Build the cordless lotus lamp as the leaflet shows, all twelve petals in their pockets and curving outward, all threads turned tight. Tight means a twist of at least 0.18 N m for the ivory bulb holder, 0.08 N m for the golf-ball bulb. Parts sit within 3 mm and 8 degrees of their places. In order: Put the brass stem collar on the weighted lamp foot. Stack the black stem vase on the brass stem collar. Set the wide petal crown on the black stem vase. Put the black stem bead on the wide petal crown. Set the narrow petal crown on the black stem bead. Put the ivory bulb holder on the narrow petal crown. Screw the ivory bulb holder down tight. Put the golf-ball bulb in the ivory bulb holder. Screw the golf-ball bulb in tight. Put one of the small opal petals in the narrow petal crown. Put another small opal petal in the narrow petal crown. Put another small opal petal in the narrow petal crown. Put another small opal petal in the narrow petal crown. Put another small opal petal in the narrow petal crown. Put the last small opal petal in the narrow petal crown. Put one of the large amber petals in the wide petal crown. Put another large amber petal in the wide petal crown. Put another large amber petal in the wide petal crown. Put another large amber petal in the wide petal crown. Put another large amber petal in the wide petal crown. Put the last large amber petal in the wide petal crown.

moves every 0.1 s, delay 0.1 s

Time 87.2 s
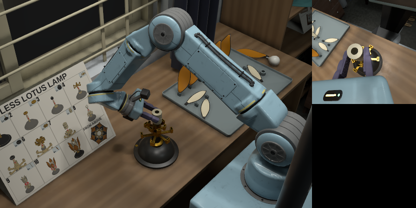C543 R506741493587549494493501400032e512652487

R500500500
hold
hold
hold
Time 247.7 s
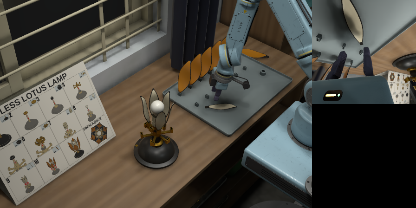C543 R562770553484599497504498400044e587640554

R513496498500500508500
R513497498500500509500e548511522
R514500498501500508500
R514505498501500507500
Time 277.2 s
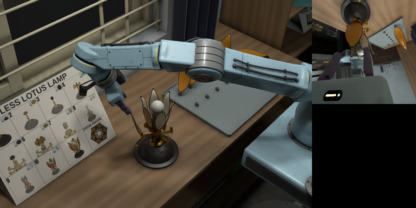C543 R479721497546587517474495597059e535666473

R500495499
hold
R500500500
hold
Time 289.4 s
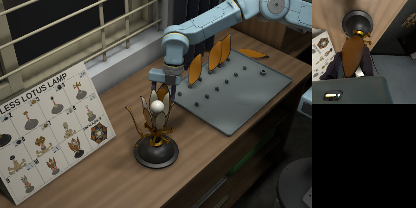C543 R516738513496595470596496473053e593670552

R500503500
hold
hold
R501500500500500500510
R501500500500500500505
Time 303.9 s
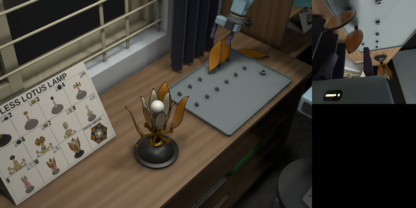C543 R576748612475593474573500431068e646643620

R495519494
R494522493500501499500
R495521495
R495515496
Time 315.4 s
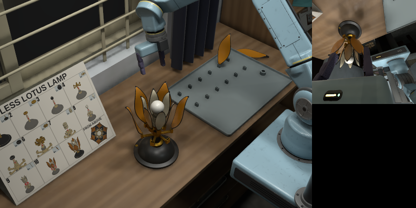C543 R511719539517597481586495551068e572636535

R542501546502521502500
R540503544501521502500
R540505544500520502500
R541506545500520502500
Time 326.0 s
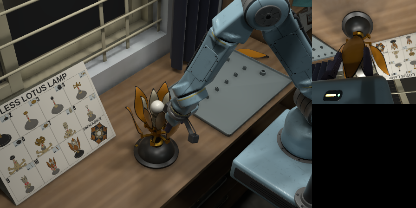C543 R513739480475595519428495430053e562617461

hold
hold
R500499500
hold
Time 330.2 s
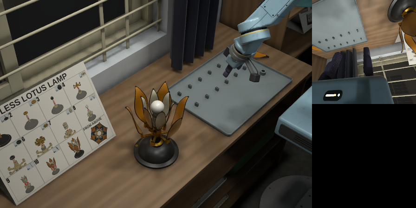C543 R563718526475595519428495431057e625606517

B500479499
B500489500
hold
hold
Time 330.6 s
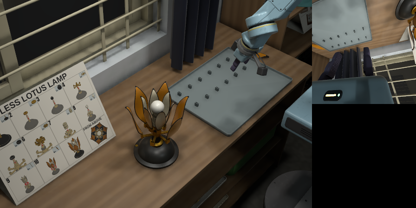C543 R568718532475595519428494431057e632606525

hold
hold
hold
R503503507
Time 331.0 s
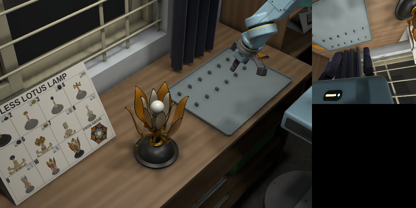C543 R568718532475595519428495431057e632606525

R506507515499502500507
R511512528497508501500
R517516540495515501500
R520519548492524501500
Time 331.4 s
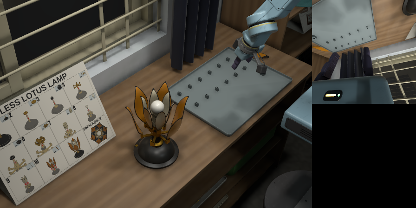C543 R572722541476595518422492437064e631607527

R521520552490532501500
R522521554490536501500
R523520554490537501500
R523519553491536500500
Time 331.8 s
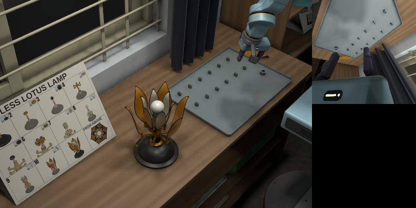C543 R581731564482597514403485483064e627609540

R522519553492536500500
R522520553492537500500
R522520553493536499500
R523520554493536499500
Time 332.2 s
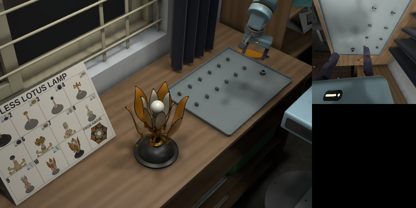C543 R591740588489599510410486540064e625615560

R522520553494536499500
R523520553495537498500e501522538
R522521554495537497500e500524536
R523521553496537497500e497527533
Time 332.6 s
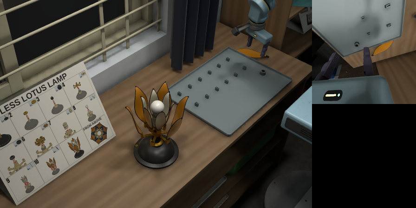C543 R601749612496600505446494584064e626624578

R522521552497537496500e495528530
R522522552498536496500
R521524551498535496500
R521525548499532496500
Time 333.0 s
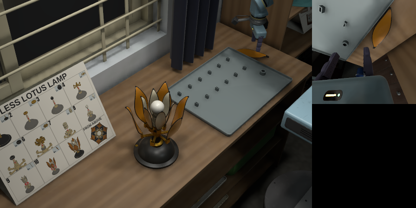C543 R611759635503600500499500600064e624637592

R519526544500526496500
R514525533500515498500
R508523521500506499500
R504519511
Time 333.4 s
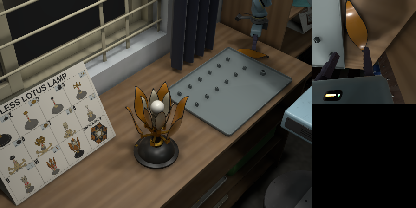C543 R618770652507600497531501595064e621653603

R500514503501500500500
hold
R500502499
hold
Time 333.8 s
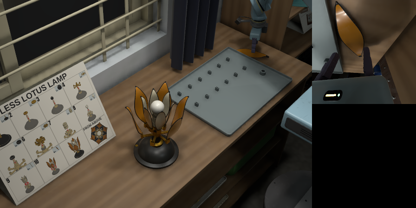C543 R618775654508600498532500595064e621659606

hold
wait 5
R501499492500497501460
R503498483500492502460
R506496472500484504460
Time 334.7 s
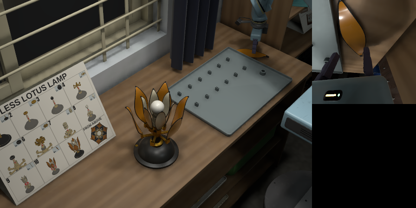C543 R619775651507600498529500596061e621658606

R507495465501477505460
R506499468501480504460
R504506477500486503471
R502511489500493502500
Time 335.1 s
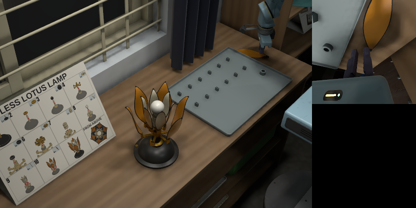C543 R621774638501600500501500600008e628649605

R501511496
R500507500
hold
hold
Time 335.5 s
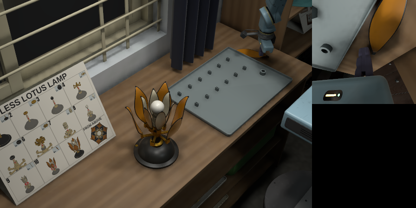C543 R622778636500600500496500600000e630651607

R500500500
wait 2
R500506500
R500512500
R500513500
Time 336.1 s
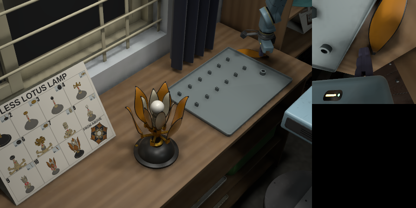C543 R622779636500600500497500600000e630652607

R500512500
R499507500
hold
hold
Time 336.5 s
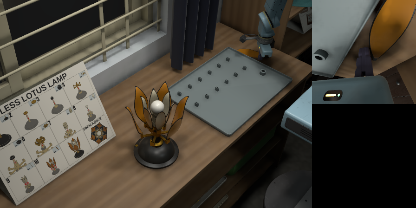C543 R622784636500600500497500600000e629656609

hold
R500501500
R500502500
R500502500
R500502500
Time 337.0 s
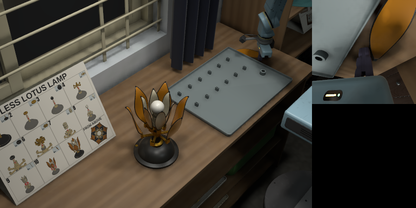C543 R622784636500600500497500600000e629656609

R500502500
R500503500
hold
R500502500
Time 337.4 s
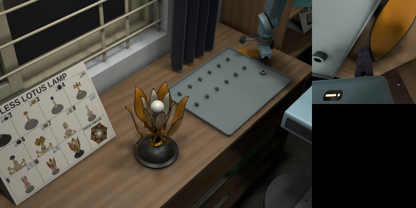C543 R622785636500600500497500600000e629657610

R500502500
R500500500
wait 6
R500499501
R500499504
R500499508
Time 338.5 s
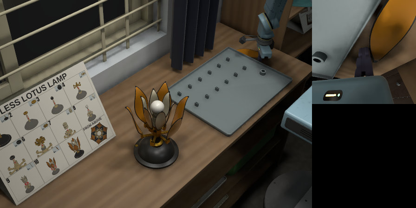C543 R622785636500600500497500600000e629657610

R500500511
R500500513
R500500511
R500501508
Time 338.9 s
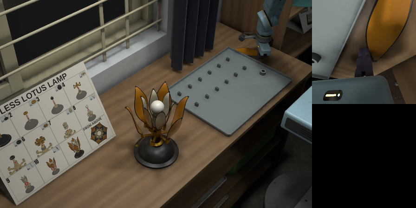C543 R621785641500600500497500600000e629658611

R500501505
R500500502
hold
hold
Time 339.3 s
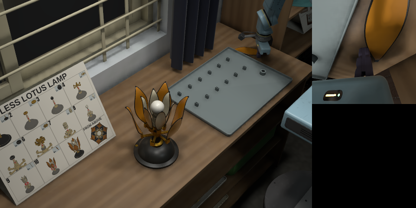C543 R621785643500600500497500600000e630659611

hold
R500494500
R500487500500500499540
R499481503500501499540
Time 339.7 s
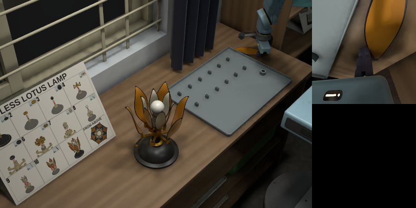C543 R622783643500600500497500600000e630658611

R496478508499502499540
R491478519499506497540
R486479529500510495540
R485485530500510495530
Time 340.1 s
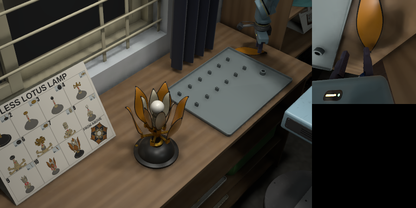C543 R619774649503600499503501600045e627654607

R487490528500508496500
R491499520500506497500
R494507513
R498511506500501499500
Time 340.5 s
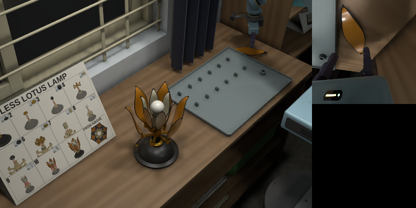C543 R613771659509600498515500599068e620659605

R500510502
hold
R500501500
hold
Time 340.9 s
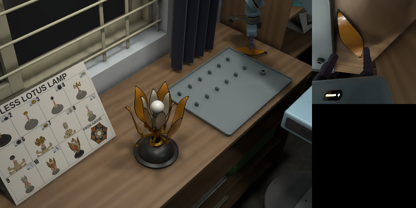C543 R613774660509600498515500599068e618663607

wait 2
R501505500
R501511500
R502517499
R502519499500499500500
